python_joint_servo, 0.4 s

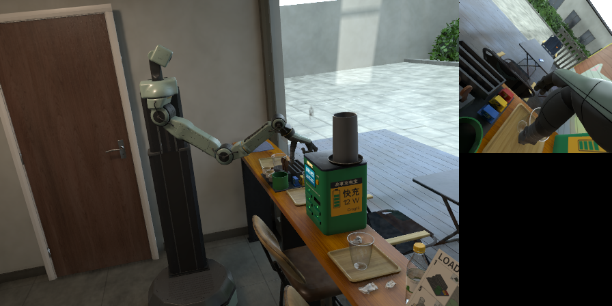R joints -67 48 78 13 -89 -27, 315 706 182, 11 3 -99, -11 99 2, 106, tips 19 -7 148, 31 119 150, 8 118 150, -14 48 79. Torso joints 672. Base. Camera 2159 26 881, -94 14 -31, 18 98 -11
arm.servo_j([-1.174, 0.838, 1.353, 0.226, -1.554, -0.476])
arm.gripper.move(0.106)
arm.move_thumb(0.019, -0.007, 0.148)
arm.move_index(0.031, 0.119, 0.150)
arm.move_middle(0.008, 0.118, 0.150)
arm.move_ring(-0.014, 0.048, 0.079)
torso.move(0.672)
base.move(0.000, 0.000, 0.000)

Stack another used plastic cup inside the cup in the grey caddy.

arm.servo_j([-1.077, 0.957, 1.073, 0.288, -1.447, -0.455])
arm.move_middle(0.008, 0.119, 0.150)
